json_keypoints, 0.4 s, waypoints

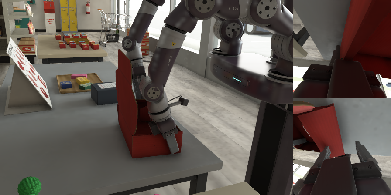R 424 -184 94, -16 33 -93, 4 -94 -34, 84. L 382 121 24, -37 -2 -93, 3 -100 0, 17. Base. Camera 659 834 472, -23 -91 -34, -97 23 4
{"right": {"points": [442.7, -224.3, 206.0, 421.5, -135.8, 112.2, 425.6, -233.0, 76.8]}, "left": {"points": [427.4, 122.7, 135.4, 383.1, 102.1, 24.2, 381.9, 139.3, 24.1]}, "base": [0.0, 0.0, 0.000]}

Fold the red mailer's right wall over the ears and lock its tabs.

{"right": {"points": [437.9, -228.7, 177.0, 415.5, -122.0, 104.8, 419.6, -209.2, 49.0]}, "left": {"points": [429.2, 122.2, 126.9, 379.8, 102.1, 17.8, 378.8, 139.1, 17.7]}}
